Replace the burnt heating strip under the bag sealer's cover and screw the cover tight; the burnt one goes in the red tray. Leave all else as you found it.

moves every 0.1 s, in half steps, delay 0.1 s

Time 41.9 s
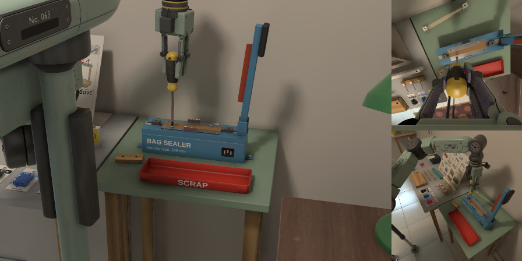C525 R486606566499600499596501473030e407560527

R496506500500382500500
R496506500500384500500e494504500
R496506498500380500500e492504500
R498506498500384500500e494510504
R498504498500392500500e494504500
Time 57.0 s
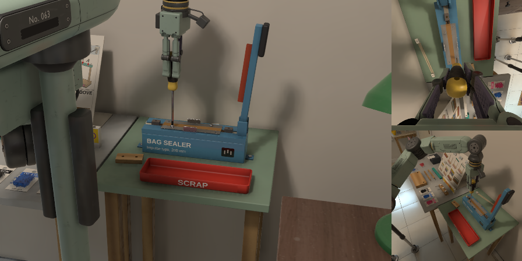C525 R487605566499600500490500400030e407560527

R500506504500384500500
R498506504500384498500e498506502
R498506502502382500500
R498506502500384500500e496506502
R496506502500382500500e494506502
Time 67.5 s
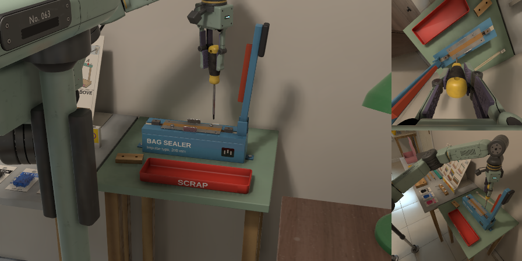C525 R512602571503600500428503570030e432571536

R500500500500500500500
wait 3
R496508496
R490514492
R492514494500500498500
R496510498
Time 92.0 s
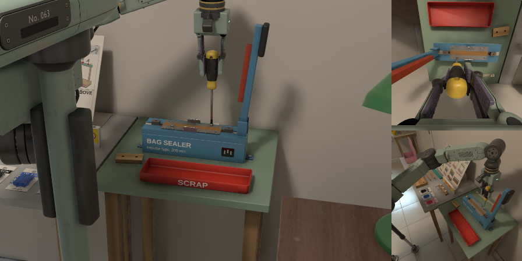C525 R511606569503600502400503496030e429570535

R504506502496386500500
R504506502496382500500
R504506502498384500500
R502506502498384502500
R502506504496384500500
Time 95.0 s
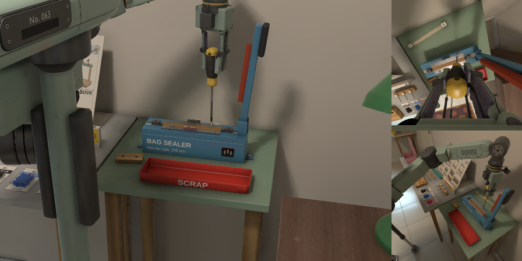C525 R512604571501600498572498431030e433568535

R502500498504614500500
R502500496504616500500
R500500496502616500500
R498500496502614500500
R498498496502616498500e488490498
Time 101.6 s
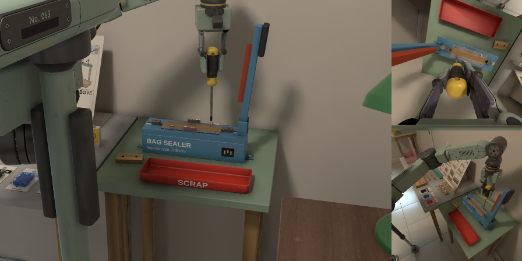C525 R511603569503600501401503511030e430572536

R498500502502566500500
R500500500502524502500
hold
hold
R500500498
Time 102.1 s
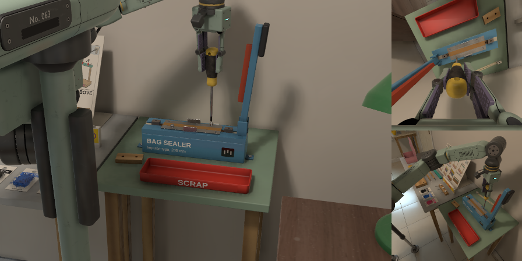C525 R510604570503600501413503550030e430573536

R502502498500500498500
R502510498
R500516500500492500500
R500512500498454500500
R502506498498416500500
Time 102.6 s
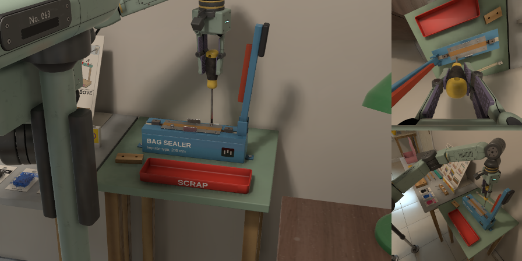C525 R510605569504600501410503544030e429573536

R504506498498398500500
R504506500496392500500
R504506502496390500500
R504506502496390500500
R504506502496388500500
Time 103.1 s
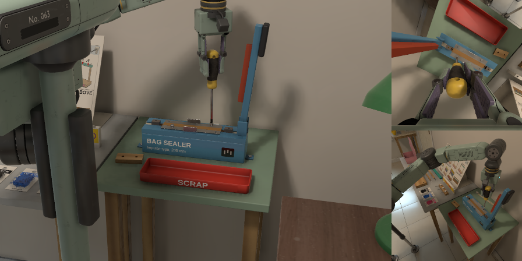C525 R511605569502600502412503452030e430569535

R504506502496390500500
R502506504496390500500
R502506504498392500500
R500506504498394500500
R500506504498392500500
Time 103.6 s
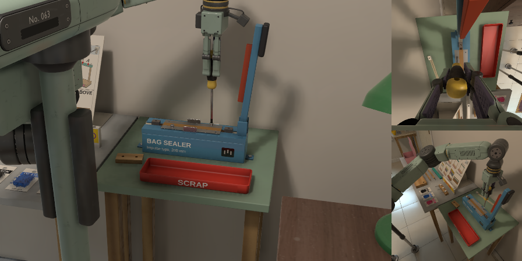C525 R512605570501600501495501400030e432565533

R500506504496392500500
R500506504496390502500e502478490
R498506504498390502500
R498506502498390502500
R498506502498392502500e496504500
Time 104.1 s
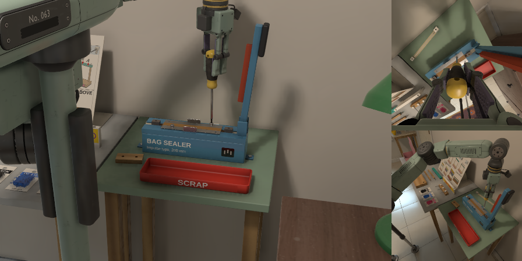C525 R511605571501600498581498442030e432560531

R496506502498392500500
R496506502496390500500e492502500
R496506500496392502500e492510504
R496506500496392502500
R496506500498390502500e490504502
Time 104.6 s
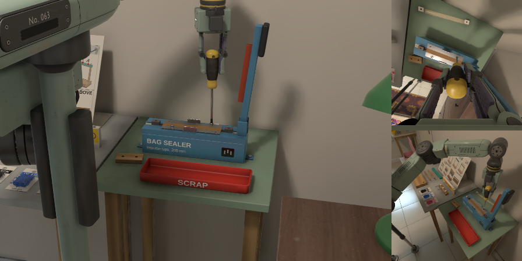C525 R511605571503600497593498538030e430560531

R496506498498390502500e492506502
R498506498496392502500
R498506498496392500500e492488496
R498506498496398500500e492502502
R498506498498436502500
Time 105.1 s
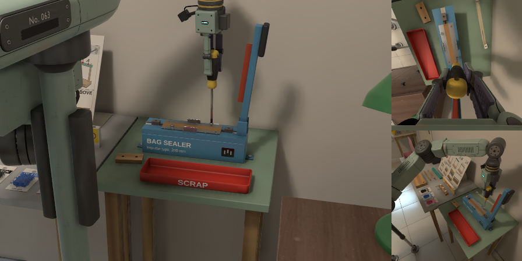C525 R510605570505600499518500598030e427560531

R500506500498476502500
hold
hold
R500500498
R500492500
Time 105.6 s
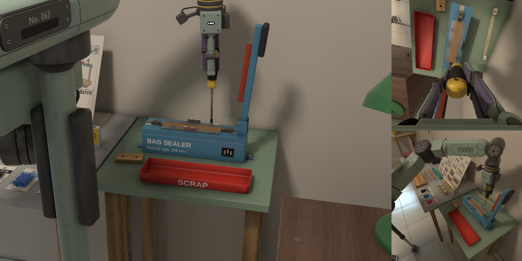C525 R510605570505600499499501600030e428560531

R500474500500504500500
R500460500500510498500
R498462502498526498500
R498472506496548496500
R498488508492572492500
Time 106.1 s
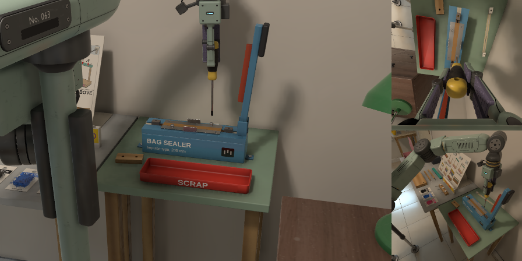C525 R510598571505600497514502599030e430558530

R496500510490592490500
R496510510490600490500
R496514512490606488500
R496514512490608490500
R494514512490606492500
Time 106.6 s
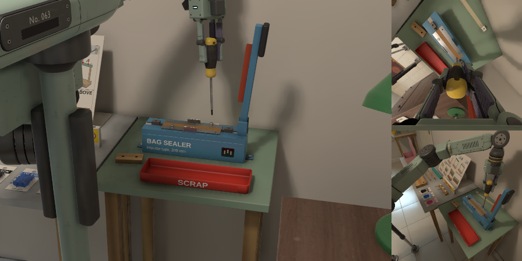C525 R508599573506598482586504552030e437567534

R494514510488606498500e564498490
R494514510488602502500e575466474
R494508508490592504500e579450465
R492506510490588506500e579458461
R492508514490588506500e575474462
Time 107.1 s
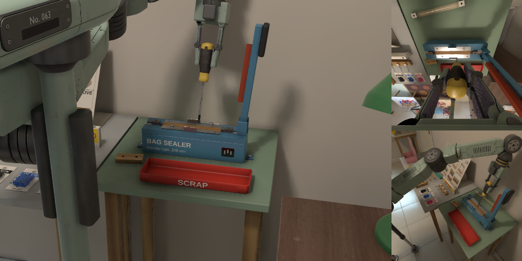C525 R507602576487595473595504470030e452563530

R491512516490594508500e563490470
R489518522490604510500
R485530532490608512500e506510502
R483544541492602512500e480508511
R483558543494586510500
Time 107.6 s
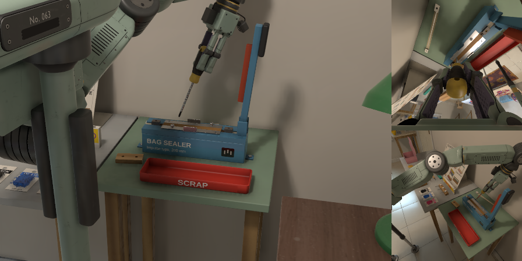C525 R504608582459591491525502403030e464561525

R483566539496568508500
R489566526500542506500e467516519
R496556514500520502500e475524517
R498542506500508500500
R500524502
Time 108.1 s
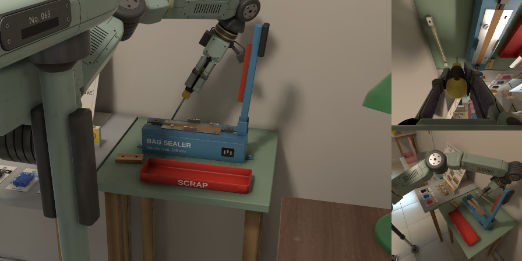C525 R501624590453588509481500402030e457565529

R500510498
hold
R500498500
hold
R500502500
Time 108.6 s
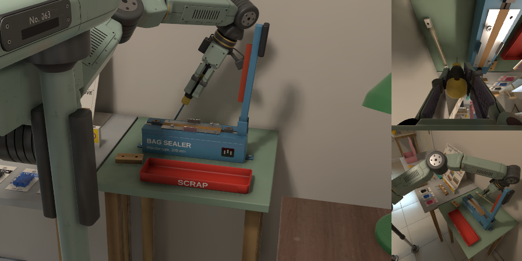C525 R501626589454588509481500402030e457565530

R500506500
R502512500
R512522496500500496500
R524530495498500490500
R538536493497500482500
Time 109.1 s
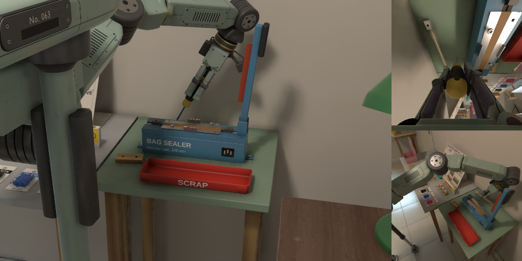C525 R502630589455589509481500402031e458567530

R546546491495500478500
R548556492493500474500
R544556491493500472500
R540556491495500472500
R536560493495500472500
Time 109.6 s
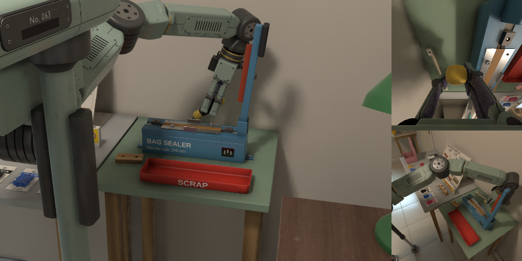C525 R514642587474596505481500402031e456574533

R530562493495500474500
R524560495495500474500
R518554497495500476500
R512546498495500480500
R506534498496500486500
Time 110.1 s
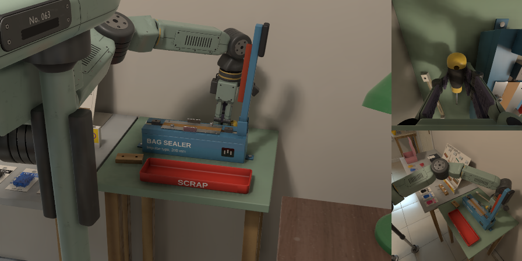C525 R521657586494600501481500402031e450581536

R504524498498500490500
hold
hold
hold
R500502500498498496511
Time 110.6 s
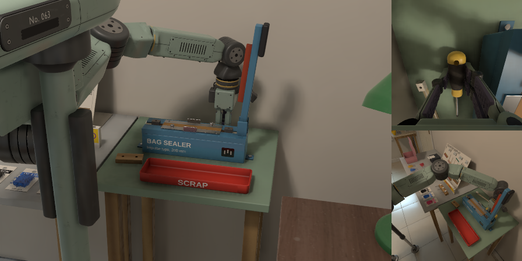C525 R521661585498600501480500402030e448582537

hold
hold
R500500500500500498500
hold
hold
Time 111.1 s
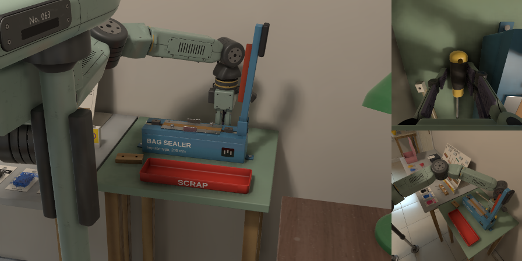C525 R522661585500600500481500402042e447582537

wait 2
R500492500
R500482500
R500466500
R500452500
R500440500
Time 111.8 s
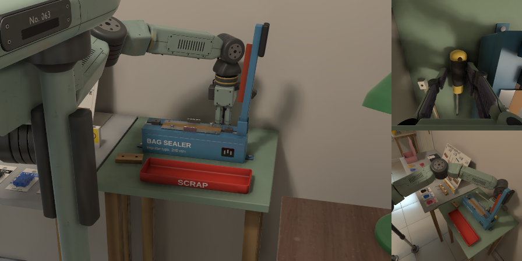C525 R522656585500600500481500402042e447579537

R498436500
R492438498
R480446491500500500482
R463458481
R445470470498500500480
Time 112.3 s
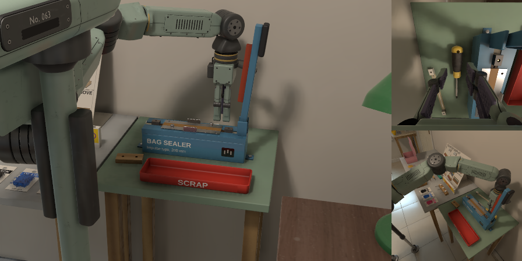C525 R519640584500600501481501402040e441570535

R429484464e412488501
R415492459e398500501
R411498457e392508495
R413498457e400504487
R421500459e412504483
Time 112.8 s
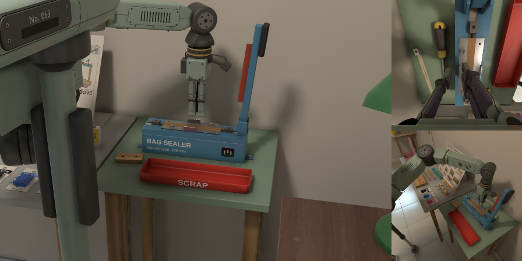C525 R498636573501600501481501402022e414568533

R433498466e426518488
R451500476498502502500e444520490
R468500485e470508493
R484502491
hold
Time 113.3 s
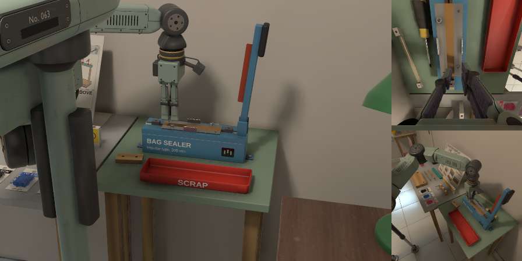C525 R484636566500600500480500402022e401571530

hold
hold
hold
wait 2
R500506500
R500514500
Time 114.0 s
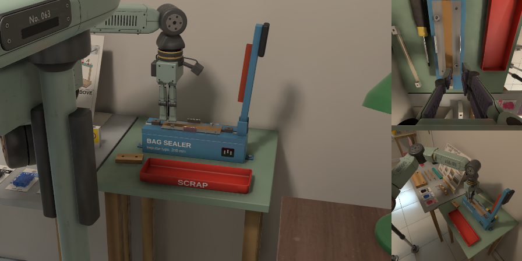C525 R484636566500600500480500402022e401571530

R500522500
R500526502
R500520502
R500512500
hold
